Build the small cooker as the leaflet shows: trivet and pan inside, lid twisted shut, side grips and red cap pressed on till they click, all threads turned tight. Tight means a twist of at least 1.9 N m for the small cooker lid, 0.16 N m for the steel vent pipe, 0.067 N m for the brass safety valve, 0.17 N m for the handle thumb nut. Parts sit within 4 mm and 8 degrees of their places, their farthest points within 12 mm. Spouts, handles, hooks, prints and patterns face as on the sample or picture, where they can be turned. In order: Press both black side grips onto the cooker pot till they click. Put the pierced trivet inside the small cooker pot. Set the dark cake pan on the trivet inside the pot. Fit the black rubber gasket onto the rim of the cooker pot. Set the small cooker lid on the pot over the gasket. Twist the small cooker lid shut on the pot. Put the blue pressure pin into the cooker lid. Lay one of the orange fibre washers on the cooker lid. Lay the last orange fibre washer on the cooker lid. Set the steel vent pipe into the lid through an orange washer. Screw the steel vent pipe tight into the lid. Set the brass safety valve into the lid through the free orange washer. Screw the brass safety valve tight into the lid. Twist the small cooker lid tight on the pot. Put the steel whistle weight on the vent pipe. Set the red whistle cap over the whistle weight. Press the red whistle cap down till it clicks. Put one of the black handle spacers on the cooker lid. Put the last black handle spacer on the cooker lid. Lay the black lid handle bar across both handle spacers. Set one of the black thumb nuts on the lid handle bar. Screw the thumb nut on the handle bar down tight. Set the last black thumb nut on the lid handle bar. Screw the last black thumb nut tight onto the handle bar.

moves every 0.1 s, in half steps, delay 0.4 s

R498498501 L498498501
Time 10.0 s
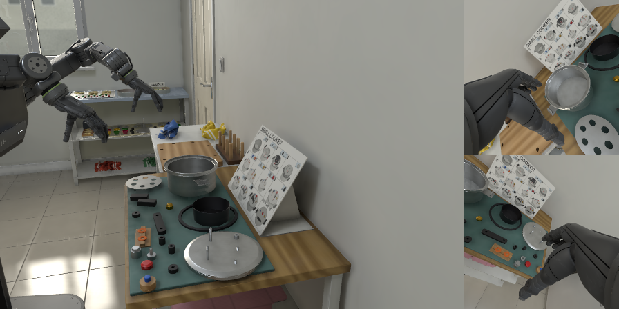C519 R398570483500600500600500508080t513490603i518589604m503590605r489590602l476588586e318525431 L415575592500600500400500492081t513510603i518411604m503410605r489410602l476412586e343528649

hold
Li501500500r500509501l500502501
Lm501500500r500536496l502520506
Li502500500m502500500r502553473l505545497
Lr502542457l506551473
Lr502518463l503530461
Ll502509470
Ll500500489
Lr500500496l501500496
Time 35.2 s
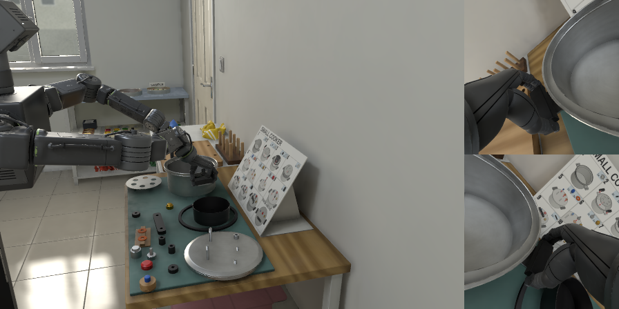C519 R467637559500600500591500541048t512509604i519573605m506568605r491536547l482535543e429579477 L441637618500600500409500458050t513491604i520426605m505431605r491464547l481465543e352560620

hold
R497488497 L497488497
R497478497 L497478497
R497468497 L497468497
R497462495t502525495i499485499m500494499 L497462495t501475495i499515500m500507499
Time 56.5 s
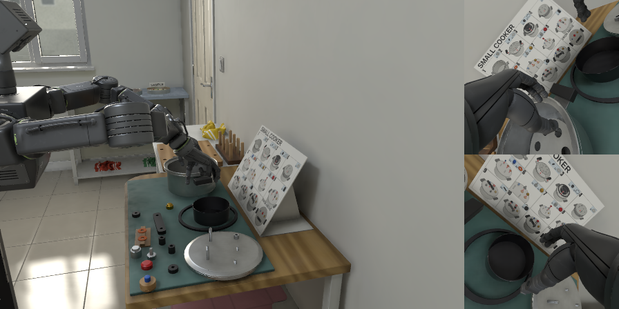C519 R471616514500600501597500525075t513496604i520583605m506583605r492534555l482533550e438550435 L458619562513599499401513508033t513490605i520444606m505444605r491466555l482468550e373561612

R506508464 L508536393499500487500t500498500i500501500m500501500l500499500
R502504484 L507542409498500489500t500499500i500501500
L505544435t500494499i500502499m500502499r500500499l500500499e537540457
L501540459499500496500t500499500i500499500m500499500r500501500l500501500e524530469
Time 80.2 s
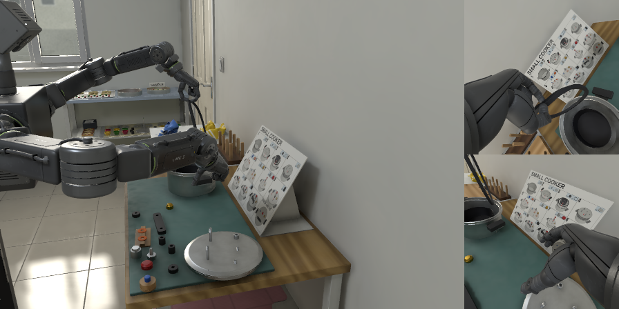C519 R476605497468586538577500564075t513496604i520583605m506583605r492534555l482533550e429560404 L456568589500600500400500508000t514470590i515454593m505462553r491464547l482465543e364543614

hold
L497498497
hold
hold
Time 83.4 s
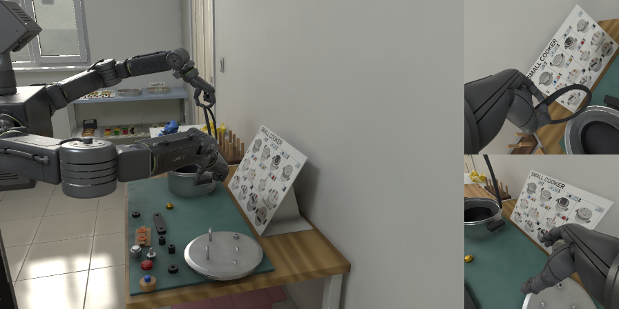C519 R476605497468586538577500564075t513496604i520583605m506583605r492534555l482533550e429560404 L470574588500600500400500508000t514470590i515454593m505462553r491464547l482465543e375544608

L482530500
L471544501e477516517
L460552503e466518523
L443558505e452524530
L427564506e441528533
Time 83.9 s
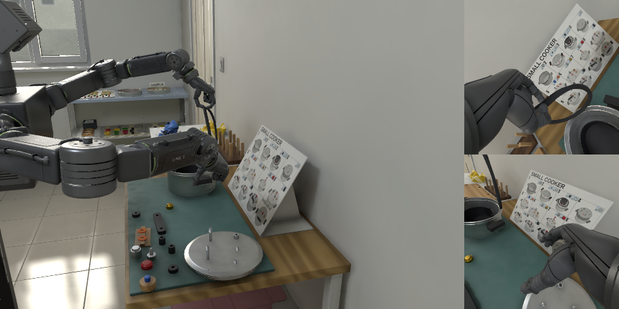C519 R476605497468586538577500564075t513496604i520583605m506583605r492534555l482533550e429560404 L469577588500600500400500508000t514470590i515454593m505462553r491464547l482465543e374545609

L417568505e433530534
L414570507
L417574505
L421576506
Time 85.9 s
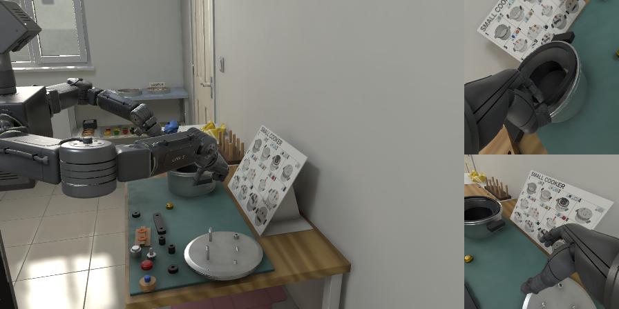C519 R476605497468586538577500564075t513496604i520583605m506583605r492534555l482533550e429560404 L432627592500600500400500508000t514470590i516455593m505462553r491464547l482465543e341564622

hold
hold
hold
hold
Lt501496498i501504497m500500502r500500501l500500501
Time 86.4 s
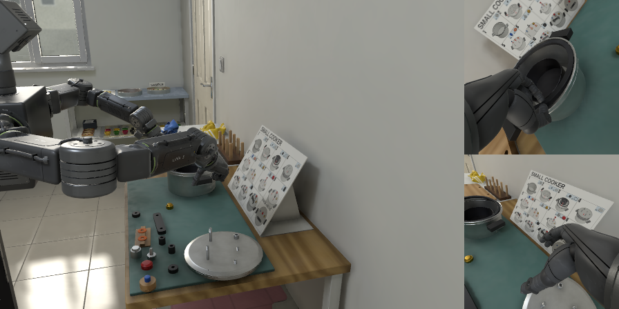C519 R476605497468586538577500564075t513496604i520583605m506583605r492534555l482533550e429560404 L432628592500600500400500508000t514470590i516455593m505462553r491464547l482465543e341564622

Lt500502500i499496499m500500505r500501503l500501503
Lt500505500i499491499m500502507r500501505l501502506
Lt500505500i499491499m500501506r500501504l500501504
Li499494500m500500504
Li500498500r500500502l500500501
Ll501500501
Lm500500501r500500502l501500501
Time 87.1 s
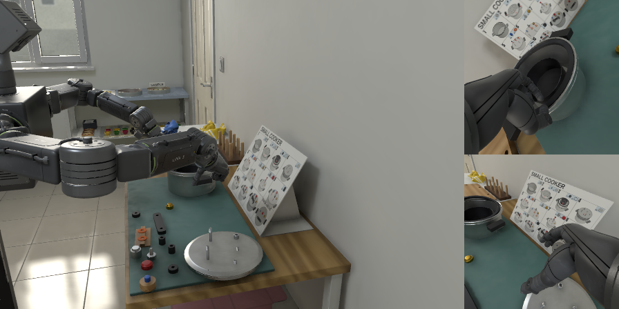C519 R476605497468586538577500564075t513496604i520583605m506583605r492534555l482533550e429560404 L432628592500600500400500508008t514475590i515446592m505464561r492465552l482467548e341564622

Ll500500501
Lr500500501l500500501
Lr500500501
hold
Lr500501501
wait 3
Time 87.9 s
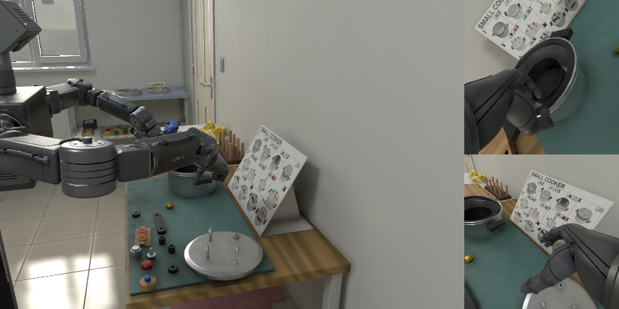C519 R476605497468586538577500564075t513496604i520583605m506583605r492534555l482533550e429560404 L432628592500600500400500508009t514476590i515445592m505463562r492466556l482467550e341564622

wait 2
L499480498
L503464503e501486502
L523458524500496500500e514484501
L546468548500492500500e531486497
L570482568500490500500e551492493
L582496579500490500500e566494489
L582504579500490500500
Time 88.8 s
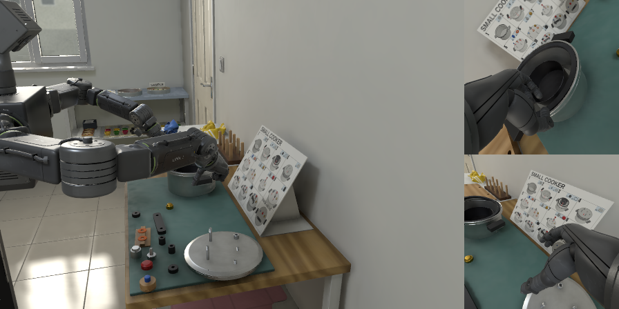C519 R476605497468586538577500564075t513496604i520583605m506583605r492534555l482533550e429560404 L433624593500600500400500508009t514476590i515445592m505463562r492466556l482467550e341562622

L575512575500492498500
L556518558502494499500
L538522540502496499500
L522520521
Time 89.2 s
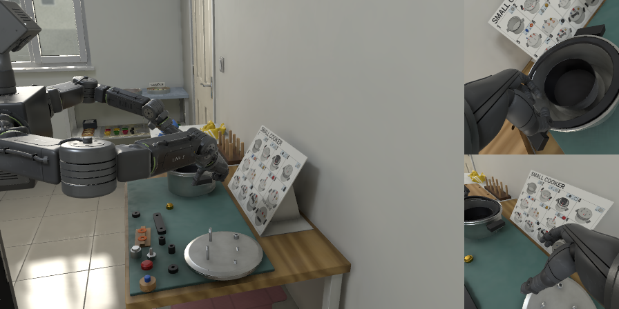C519 R476605497468587538577500564075t513496604i520583605m506583605r492534555l482533550e429560404 L447623607499600499400499502009t514476590i515445592m505463562r492466556l482467550e351561620

L509518506
L502516499
L499512494
hold
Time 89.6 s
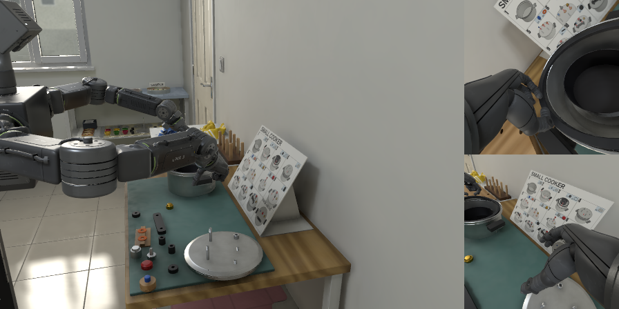C519 R476605497468587538577500564075t513496604i520583605m506583605r492534555l482533550e429560404 L454626613500600500400500500009t514476590i515445592m505463562r492466556l482467550e358563618

hold
Lt500500501
hold
Li499500501
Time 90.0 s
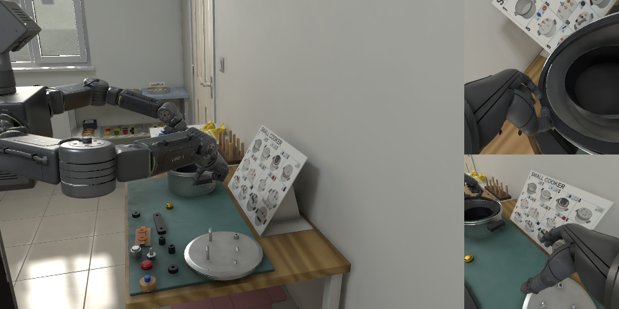C519 R476605497468586538577500564075t513496604i520583605m506583605r492534555l482533550e429560404 L454628613500600500400500500009t514476590i515445591m505463562r492466556l482467550e359564618

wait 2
L496496501i499499501
L495486503t499500501
L495480503
L496476501
L496480499i500500499
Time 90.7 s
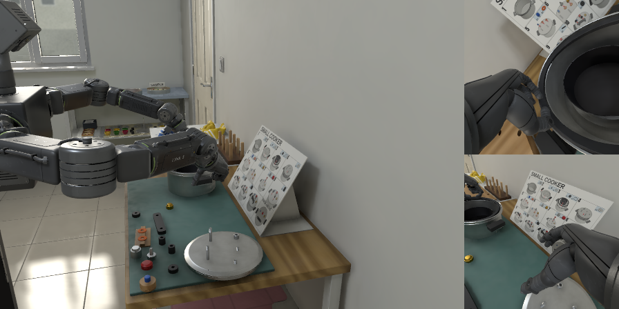C519 R476605497468586538577500564075t513496604i520583605m506583605r492534555l482533550e429560404 L454628613500600500400500500009t515476590i515446592m505463562r492466556l482467550e359564618

Lt500500499
hold
hold
hold
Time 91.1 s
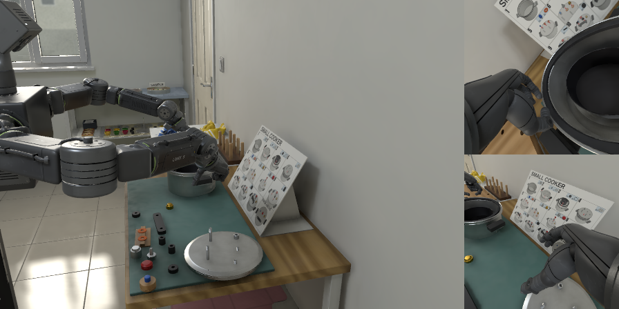C519 R476605497468587538577500564075t513496604i520583605m506583605r492534555l482533550e429560404 L454624614500600500400500500009t514476591i514445592m505463562r492466556l482467550e358563618

hold
hold
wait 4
Lt501500501i500500501
Lt501504506i499494508m499500507
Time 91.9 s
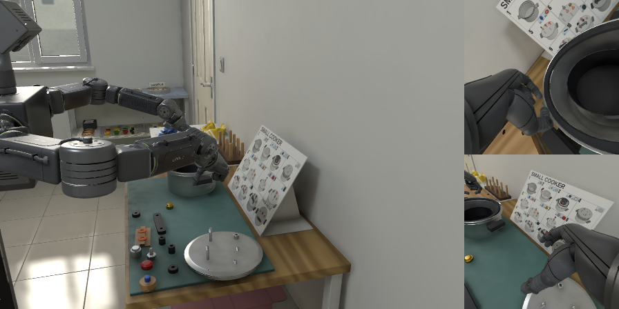C519 R476605497468586538577500564075t513496604i520583605m506583605r492534555l482533550e429560404 L454624614500600500400500500009t514476590i514445592m505463562r492466556l482467550e358562618

Lt500515513i500482513m499495523
Lt501528512i504473511m498474538
Lt499528506i505475504m501455533
Lt498518500i502487499m502458517
Lt498509499i503495499m501471504
Lm500486500
hold
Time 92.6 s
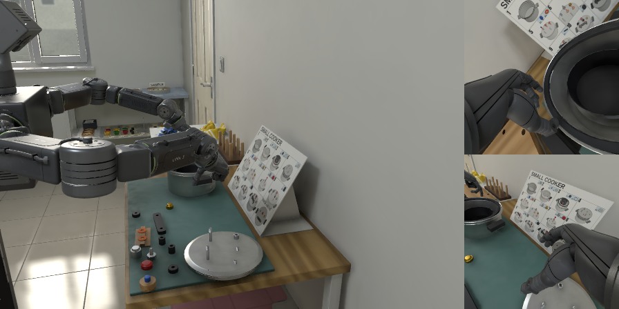C519 R476605497468586538577500564075t513496604i520583605m506583605r492534555l482533550e429560404 L454624614500600500400500500061t515502605i517416605m505440602r492466556l482467550e358562618

hold
R498500491499510498500t500502500i500498500m500499500 L504484484t500494502i500501501m500501500
R498502481495520495500t500508500i500493500m500493500 L510472465498500500500t500488501i500507501m500507500
R499512459488534491500t500512500i500488500m500488500 L522466433496500499500t500485501i500512501m500512500e527482490
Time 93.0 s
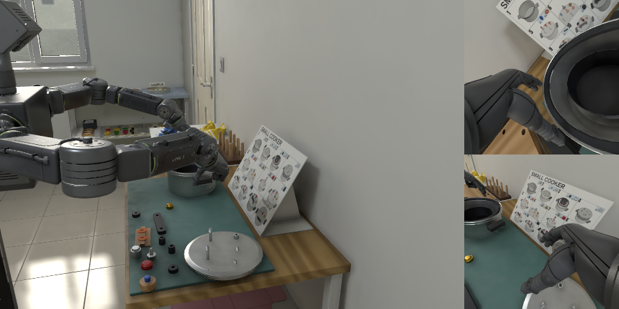C519 R476605497468586538577500564075t513496604i520583605m506583605r492534555l482533550e429560404 L454624614500600500400500500081t513511603i520411604m505411605r492466556l482467550e358562618

R500522436484544490500t500511500i500489500m500488500 L530468406t500489500i500513500m500512500
R501534414480552489500i500494500 L537474385496502499500t500490500i500511500m500512500
R505544400479556491500t500506500m499498500 L541484376t500495500i500511500m500512500
R506552393478558491500t500501500i500498500m500498500 L543492370496502501500t500494500i500505500m500505500
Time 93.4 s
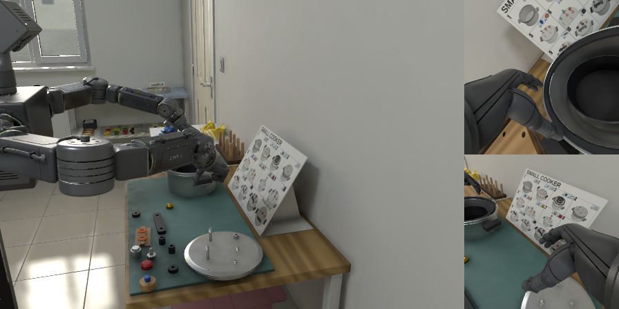C519 R476606494473588539583500556060t513503605i520576605m506576605r492534555l482533550e427558402 L456621609500600499400500499068t513499605i520419606m505418605r492466556l482467550e359561618

R507556391477558493500t500501500i500499500e471512465 L543498368496502501500i500504500m500505500e575492460
R507558391477556495500t500507499i500495500m500495499r500500499e476514472 L543500368t500496500i500501500m500502500e581494453
R507562391476556498500t500501500i500498500m500498500r499500500e479516477 L543502370496502499500t499500500i500502500m500502500e580494449
R506566393477554501500t500504500i500497500m500497500e487522485 L543508370t500498500i500502500m500502500
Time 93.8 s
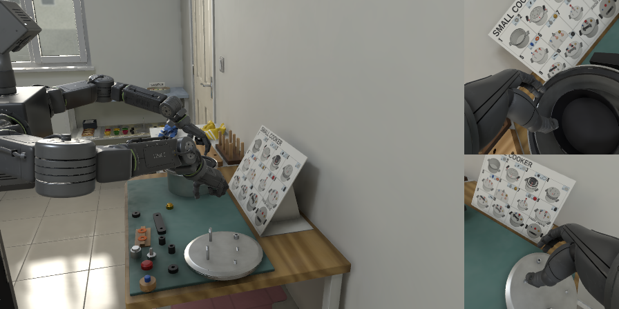C519 R478614476492594532597500524045t513511605i520569605m505569606r492534555l482533550e421557394 L464618586500600497400500500045t513489605i520432605m505431605r492466556l482467550e369559614

R508568395477552501500t500499500i500499500m500499500r500500501e494522492 L542510372496502499500t500499500i500501500m500501500
R508570403479548501500e500518498 L543512370496502499500
R505568415481542502500m500501500 L542514372
R504560437487530503500m500501500 L542518372496500499500
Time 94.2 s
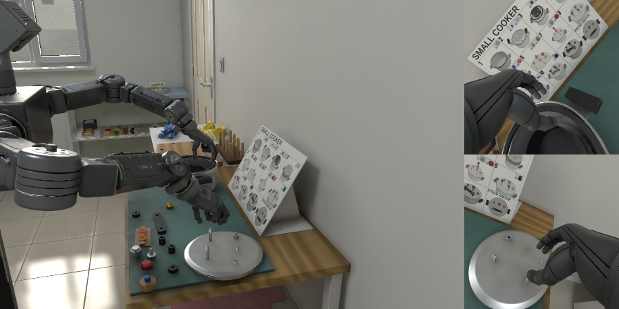C519 R480625458501598521600500492038t513514604i520566605m506565605r491534555l482533550e417560389 L471619564499600495400499501040t513487605i520435605m505434606r492466556l482467550e382558606

R501548459 L542522372496500499500
R499530479496508501500 L542524372496502499500
R498514491 L540528374496502499500e557526398
L539532376497502497500e552530391
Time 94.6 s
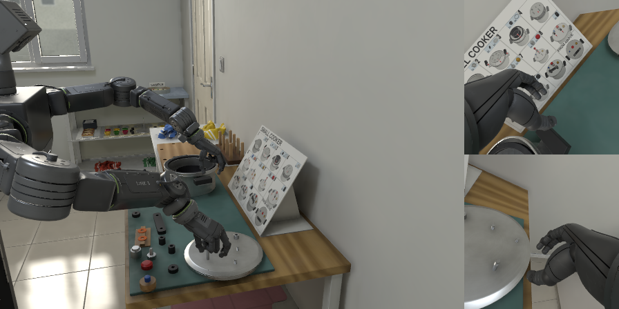C519 R481636444504599511596500470039t513513604i520565605m506566605r492534556l482533550e416563388 L479622543499600493400499502039t513487605i520435605m505434606r492466556l482467550e395560593

L540540380497502497500e546534383
L536548389
L533554403497500497500
L523554427
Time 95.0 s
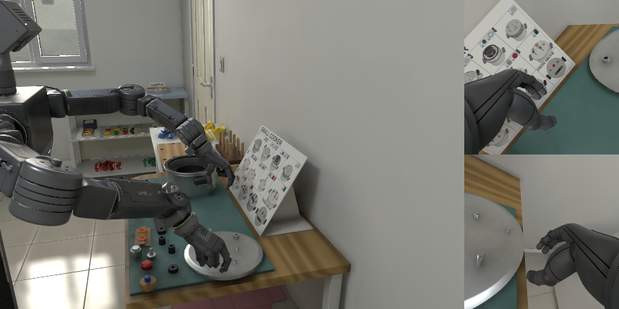C519 R481639442504599510595500468039t513513604i520565605m506566605r492534556l482533550e416564388 L485626524499600492400499503039t513487605i520435605m505434606r492466556l482467550e406565576

L515546454e503552435
L505530479
L499516494
hold
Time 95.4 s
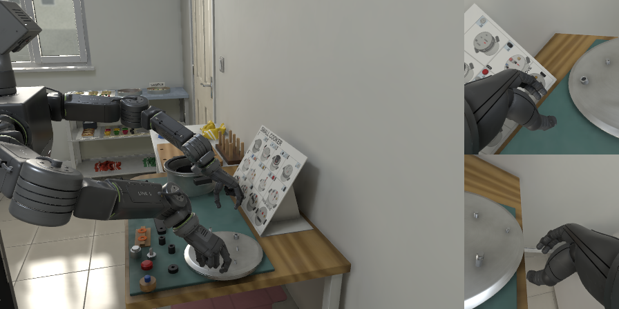C519 R481639442504599510595500468039t513513604i520565605m506566605r492534556l482533550e416564388 L492636505499599490400500503039t513487605i520435605m505434606r492466556l482467550e411572558

L498500501500500500500
hold
hold
hold
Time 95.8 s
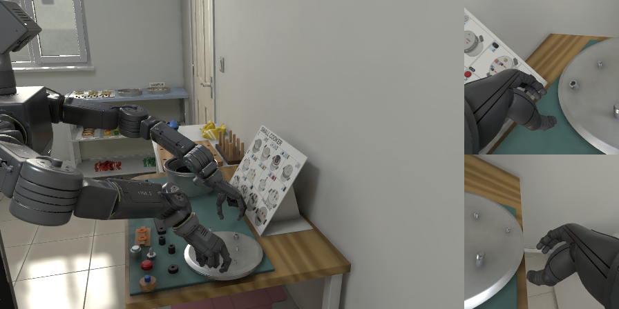C519 R481639442504599510595500468039t513513604i520565605m506566605r492534556l482533550e417564389 L492639503500599490400500503039t513487605i520435605m505434606r492466556l482467550e411577554

R500516502 L497518503
R501538504 L499538504e492540482
R501556506 L500556502e487556474
R500560508 L498560500e487558468
R501544513 L496546491
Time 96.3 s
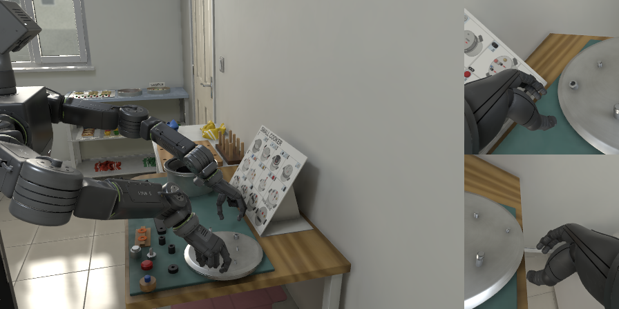C519 R481639442504599510595500468039t513513604i520565605m506566605r492534556l482533550e417564389 L493639503500599490400500503039t513487605i520435605m505434606r492466556l482467550e411577553

R500524516 L493526486
R501510521 L492510482
R502502519 L491502484
R501500515 L494502488t500501500
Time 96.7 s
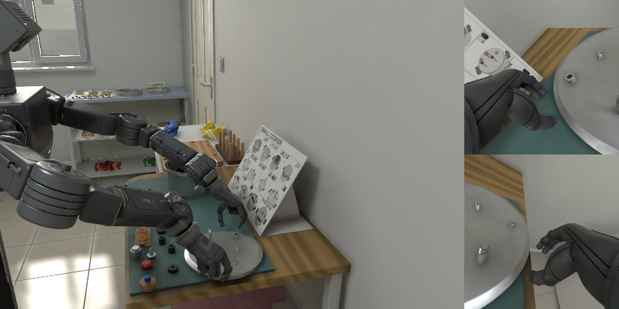C519 R482648443503599510595500468039t513513604i520565605m506566605r492534556l482533550e419568392 L493648503499599490400500503039t513487605i520435605m505434606r492466556l482467550e409585549

hold
Ri501500500
Rt504499501 Lt503501500m501499501
Rt505499501i502500500
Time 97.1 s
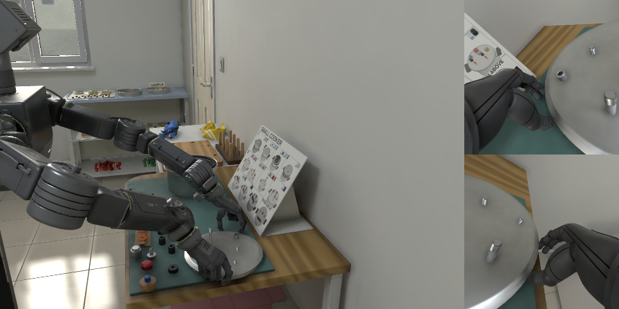C519 R482650446504599510595500468039t510513604i519566605m506566605r492534556l482533550e421569394 L492650501500600490400500503039t511486605i519434605m505435605r492466556l482467550e408586547

Rt506499501 Lt504502500i502500500m501498501
R499490506 L494492492
R499472506t507499500 L494474492t505502500
R499446506 L494448492t505502500i503500500m500498501
R498422508t507499500i502499499 L493422494t506502500i503501500
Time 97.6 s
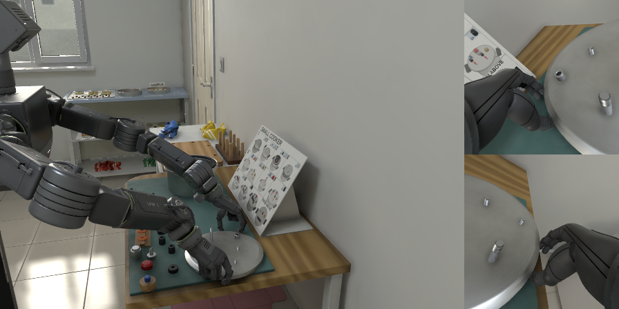C519 R482650446503599510595500468039t510513605i519566605m506566605r492534556l482533550e421569394 L493650501500600490400500502039t510486604i519434605m505435605r492466556l482467550e408586547

R496402509 L493402494m500501500
R496390507t508499500i503500500 L493388494i503502499
R498384508e487456485 L494384492t506501500m500501499e512440517
R498386508e487456487 L494386492
